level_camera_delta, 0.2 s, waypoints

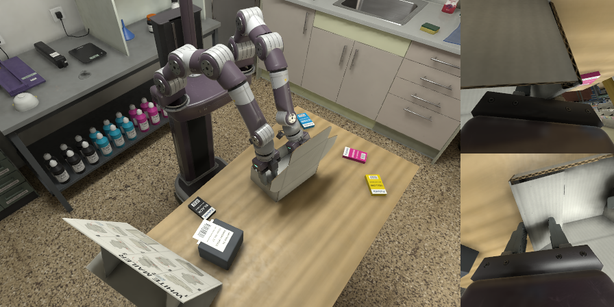R 137 915 701, 18 98 -4, 77 -12 63, 45. L 313 963 823, 47 84 -28, 76 -21 62, 25. Base. Camera 993, -1 74 67, 100 1 0

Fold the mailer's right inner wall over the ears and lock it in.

R501510495484501511500 L502512500500500497497 B500500500
